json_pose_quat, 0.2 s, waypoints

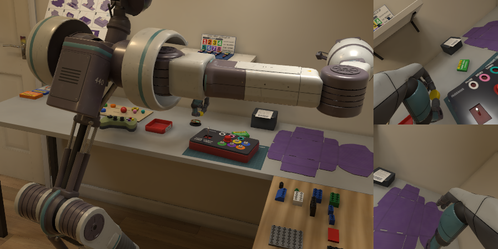R 714 -635 282, 0 0 -100, 99 -16 0, 119, tips 21 -14 152, 30 130 154, 6 130 155. L 667 -45 112, 1 1 -100, -100 1 -1, 12, tips 25 -35 133, 26 -79 135, 9 -55 79. Base. Camera -881 -785 729, 83 43 -36, 48 -88 5
{"right": {"position": [0.714, -0.635, 0.282], "rotation": [0.002, -0.762, -0.647, -0.001], "gripper": 0.119, "thumb": [0.021, -0.014, 0.152], "index": [0.030, 0.130, 0.154], "middle": [0.006, 0.130, 0.155]}, "left": {"position": [0.667, -0.045, 0.112], "rotation": [0.006, -0.703, 0.711, 0.003], "gripper": 0.012, "thumb": [0.025, -0.035, 0.133], "index": [0.026, -0.079, 0.135], "middle": [0.009, -0.055, 0.079]}, "base": [0.000, 0.000, 0.000]}

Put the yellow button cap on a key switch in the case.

{"left": {"position": [0.656, -0.103, 0.111], "rotation": [0.004, -0.655, 0.755, 0.002], "gripper": 0.000, "thumb": [0.025, -0.044, 0.129], "index": [0.028, -0.068, 0.130], "middle": [0.009, -0.055, 0.080]}}
